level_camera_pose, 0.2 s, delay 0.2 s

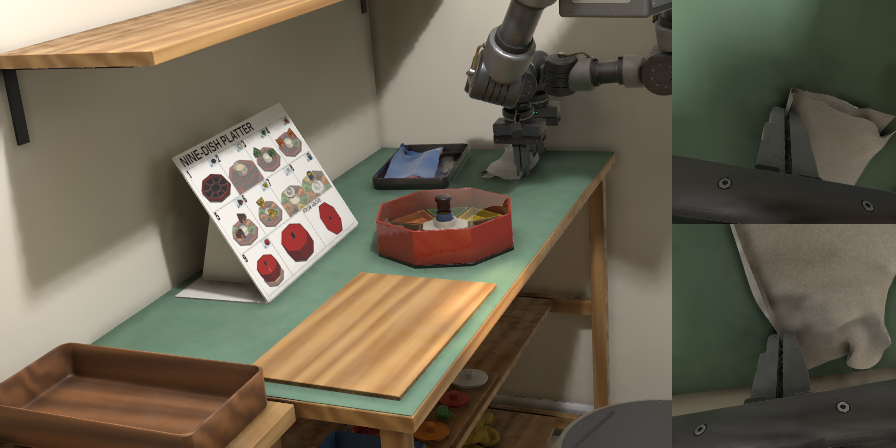R 425 680 2475, 4 99 12, -93 0 37, 2. L 361 680 2318, 5 99 11, -89 0 45, 2. Base. Camera 695, -3 31 95, 99 10 0
R606670869504599512407500537002 L590670830505599511411500545002 B500500500

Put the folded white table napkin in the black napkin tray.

R606670869504599512407499537000 L590670830505599511411500545005
